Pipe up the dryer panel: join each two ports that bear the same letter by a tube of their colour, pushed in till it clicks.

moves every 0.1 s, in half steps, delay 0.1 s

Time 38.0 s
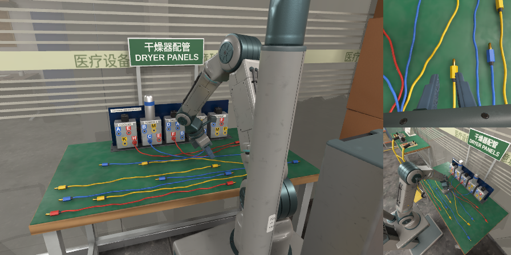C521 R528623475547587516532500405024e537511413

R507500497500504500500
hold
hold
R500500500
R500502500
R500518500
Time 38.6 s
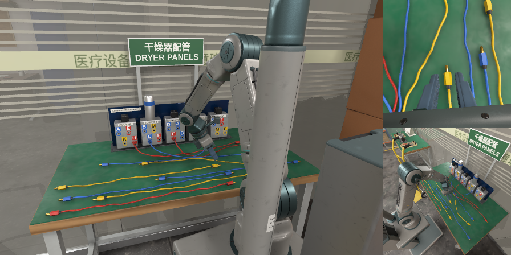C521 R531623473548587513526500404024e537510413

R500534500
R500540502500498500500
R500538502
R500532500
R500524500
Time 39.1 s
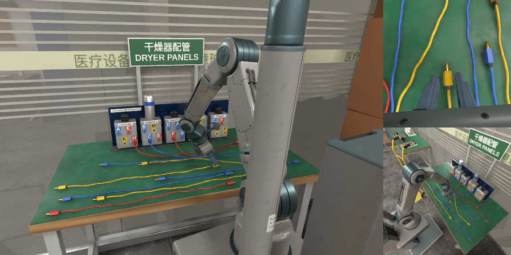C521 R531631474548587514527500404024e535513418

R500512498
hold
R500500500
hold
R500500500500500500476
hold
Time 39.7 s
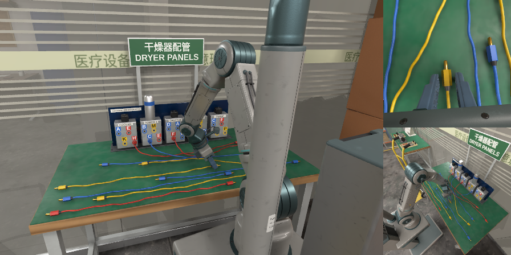C521 R531634473548587514527500404024e534515420

hold
hold
R500496502500498500500
R499478508500488500500
R497462516500476500500
R492460531500462500500e522482478
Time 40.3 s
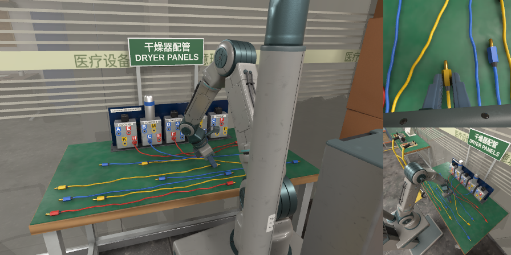C521 R531631475547587517533500406014e536513416

R487468548500450500500
R485478558500444500500
R483484560500442500500
R482488562500442500500
R482490562502444500500
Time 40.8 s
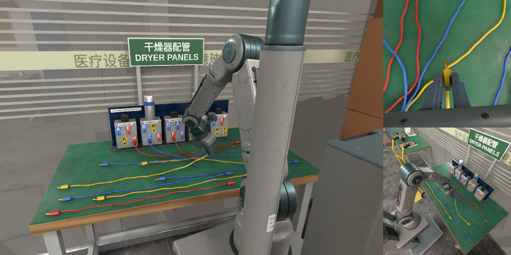C521 R527624488534587536574499432014e541511415

R482490562502444500500
R480490561500442500500
R480494561500442500500
R482496562502442500500e544516528
R482496562502442500500
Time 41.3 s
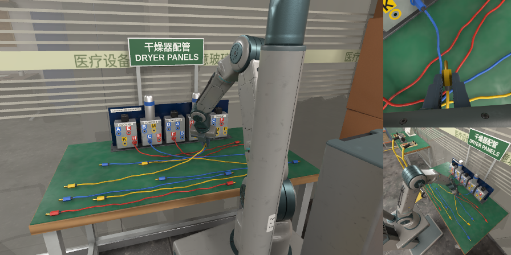C521 R522622504513587548597500475014e546512418

R482500562500444500500
R479510567500450500500
R478518573500460500500
R481520572500474500500
R482516562502486500500
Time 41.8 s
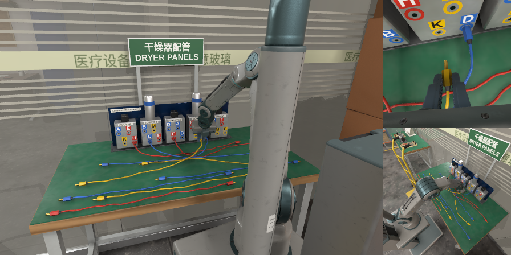C521 R516624522489587548597500522014e561523432

R489510535
R496502511
hold
hold
hold
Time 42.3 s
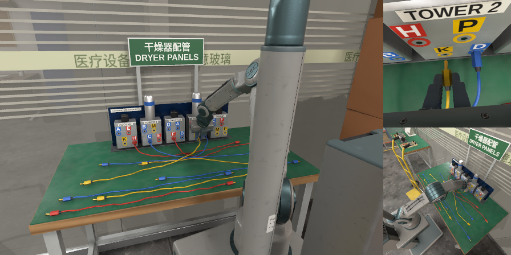C521 R514626530486586548596500528014e562529439

R499500506
R496500511
R495502513
R495500515
R495498517
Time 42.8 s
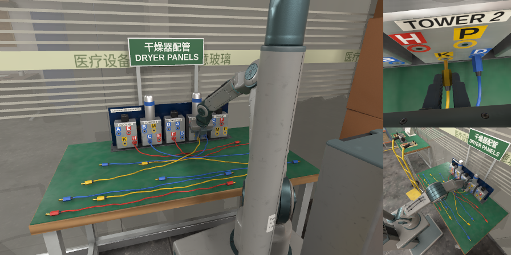C521 R513626533486587548596500528014e562531441

R494500519e503516515
R494500523e503518517
R494500523e497516514
R494500523e496514511
R494500519
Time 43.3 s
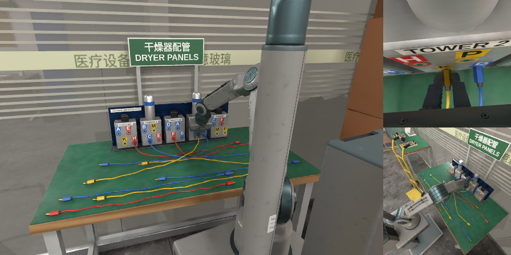C521 R512626536486587547596500528014e562534444

hold
hold
R499500508
R500500500
R500500498
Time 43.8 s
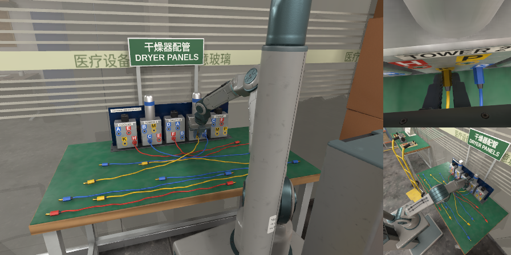C521 R512626536486587547596500528014e562534443

R500500498
hold
hold
R500500498500500500510
R500500498500500500506
hold
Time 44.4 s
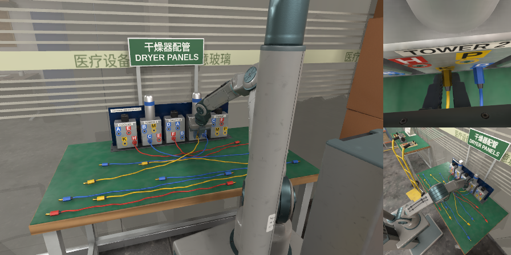C521 R512626536486587548596500528024e562534443

hold
hold
hold
R502480480500494500500
R498462455500484500500
R475458426500470500500
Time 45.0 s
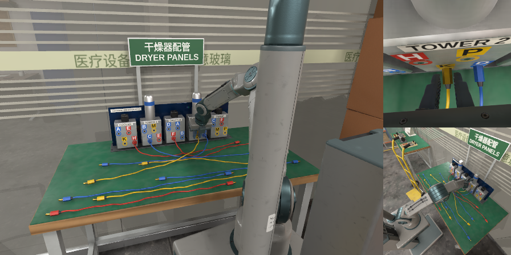C521 R512624533484587547595500531020e565530439

R446470409500460500504
R415484409500454500500e520486479
R393494419500450500500
R380504433498448500500
R375508440498448500500
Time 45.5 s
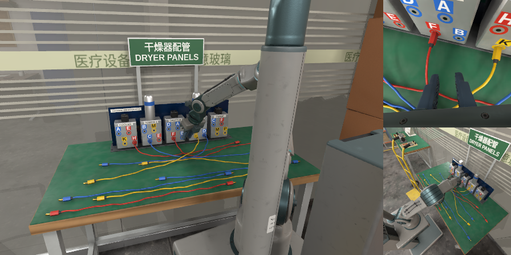C521 R492618511467586538575499566024e567527436

R374508444498450500500e477544547
R374506446500450500500e468552551
R374508446500450502500
R374508446500450502500
R376508446500452500500
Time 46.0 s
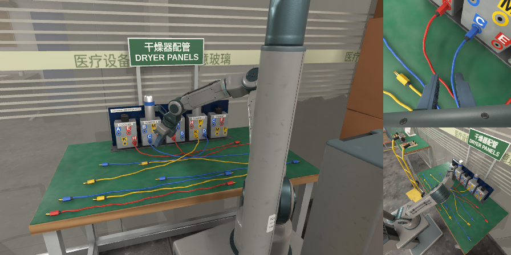C521 R457620495453587518535500594024e557541449

R376508444500452500500e425566541
R378508445500452500500e418572536
R381506449500452500500
R391506451500456500500
R408506459500464502500
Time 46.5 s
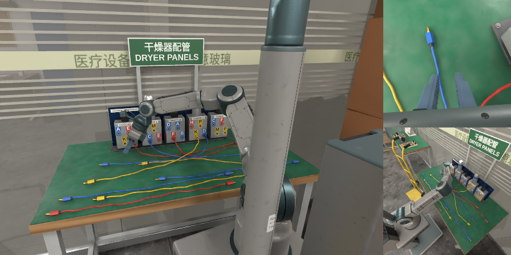C521 R424622481451587495490500600024e533559456

R432504469500474502500
R453502479500482500500
R476500489502490500500
hold
hold
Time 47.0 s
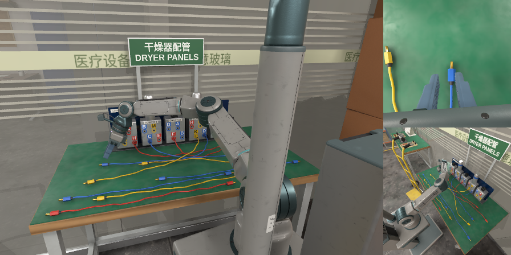C521 R410623474453587486471500596024e521564455

hold
hold
R495516503500508502500
R491534506500514502500
R489542506498512500500e491518502
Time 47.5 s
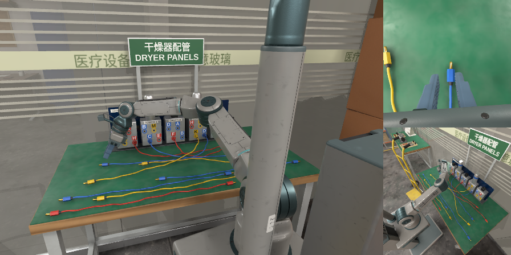C521 R410624475451586487474500597024e522564455

R491538502500510500500e493518505
R496530501500506500500
R500524500
hold
R500504500
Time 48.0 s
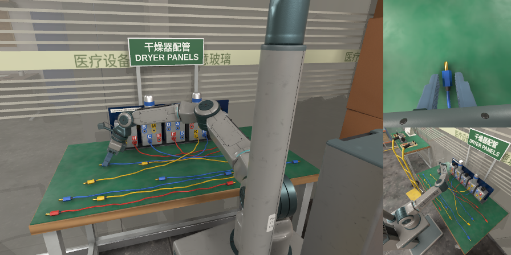C521 R408634476451586490481501598024e520569456

hold
hold
R502500500500500500476
hold
hold
hold
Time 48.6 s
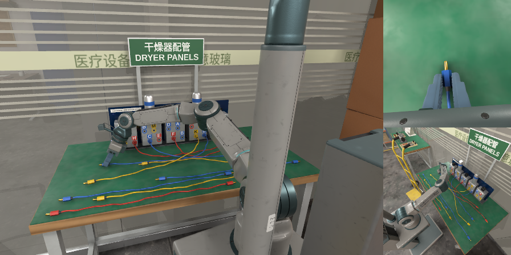C521 R409634476451586490481500598014e520569456

R504486503500506500500
R511464506500516500500
R532452514500528500500
R558454525500540500500
R579462535500548500500
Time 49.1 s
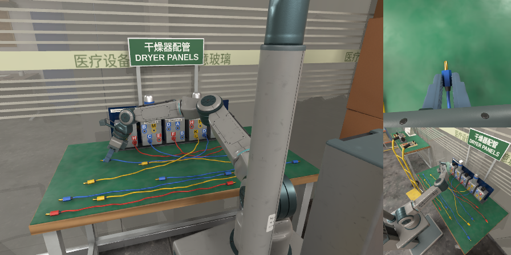C521 R413627478450586498497500600014e527557454

R590470541500550500500e564420473
R596476542500552498500e557422466
R598476543498554500500
R598474543500554500500
R598476543500552498500
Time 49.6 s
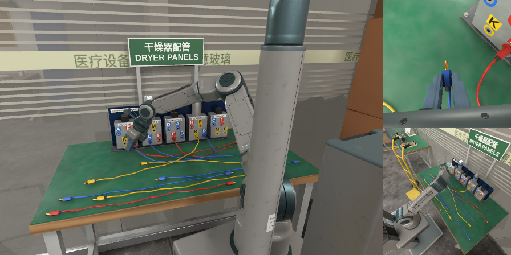C521 R436620488454586520540500592014e540539447

R598476543498552498500
R598476543498554500500e517450450
R598476545500554500500e513456454
R598476545500554500500e508464459
R586480553500550498500e500478476
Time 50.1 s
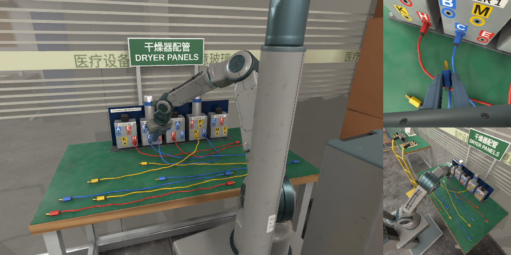C521 R465612501471587541583501556014e546521430

R569492566500544498500e496500501
R543502573500532500500e490518521
R518510568500518500500e488530532
R503508547500508498500
R500504520
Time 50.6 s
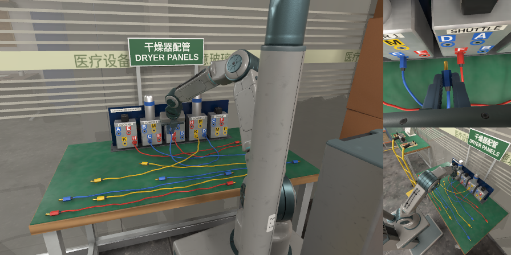C521 R478612519486587547596500529014e544525435

hold
hold
hold
R497500508502502502500
R493498515504504503500
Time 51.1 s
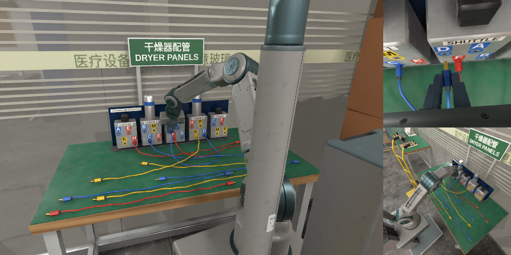C521 R478612520486587548596500528014e543526436

R493500517
R495500515
R497500518
R494500519
R494500523
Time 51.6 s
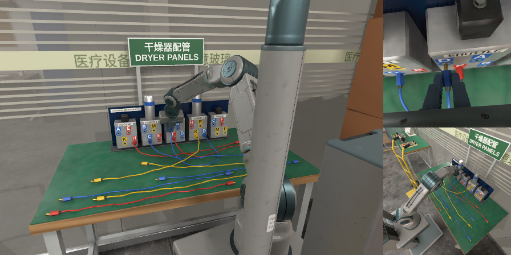C521 R477612524486586549596500527014e542529438

R494500523
R491500525
R492500523
hold
hold
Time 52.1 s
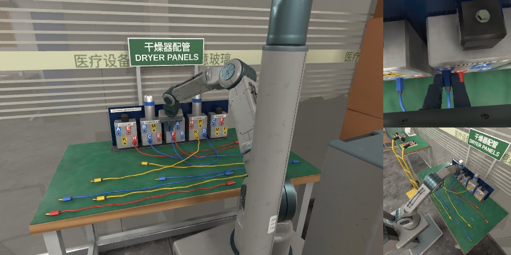C521 R476612526487587547596500527014e541531440

R496500509
R500500500
R500500498
hold
hold
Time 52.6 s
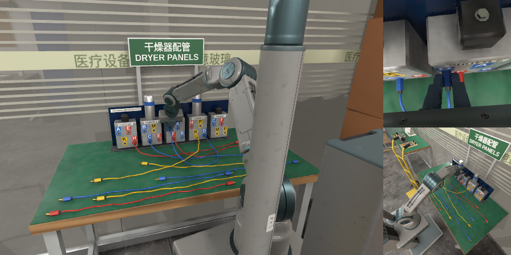C521 R476612526486586549596500527014e541529439

R500500500500500500510
R500500500500500500506
hold
hold
hold
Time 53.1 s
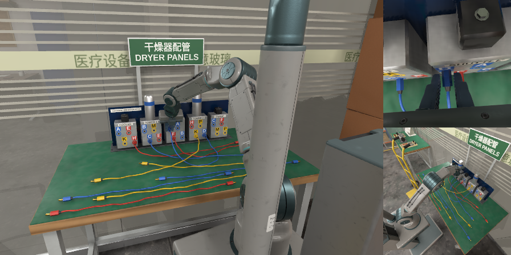C521 R476612526486586549596500527020e541529439

hold
R504482480500492500500
R507464461500482500500
R506460444500470500500e552468471
R499472439500458500500
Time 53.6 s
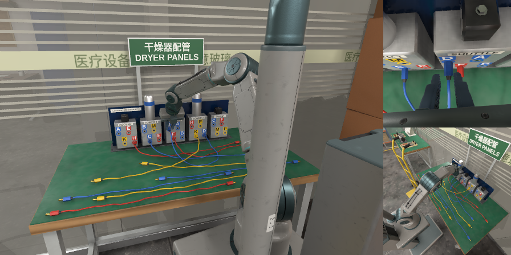C521 R477606519480586547592500539020e548524434

R493486442500452500500
R484498444500448500504
R477512449498448500500
R472518454498448500500
R468522455500448500500
